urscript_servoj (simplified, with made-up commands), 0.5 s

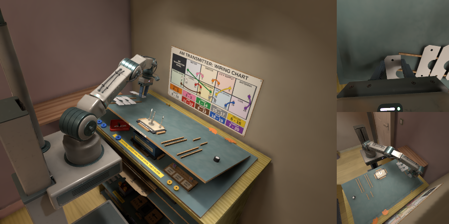R joints -21 70 20 42 -12 86 109, 624 320 940, -29 -4 -96, -93 -24 29, 43. Torso joints 594. Base. Camera -188 -739 1700, 59 58 -56, 73 -68 7
servoj([-0.3663, 1.2280, 0.3440, 0.7286, -0.2099, 1.4931, 1.9044])
rq_move(154)
set_torso([0.594])
set_base([0.000, 0.000, 0.0000])

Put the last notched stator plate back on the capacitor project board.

servoj([-0.3278, 1.3188, 0.3274, 0.6020, -0.1785, 1.5389, 1.9299])
rq_move(162)
set_base([0.000, 0.000, 0.0003])
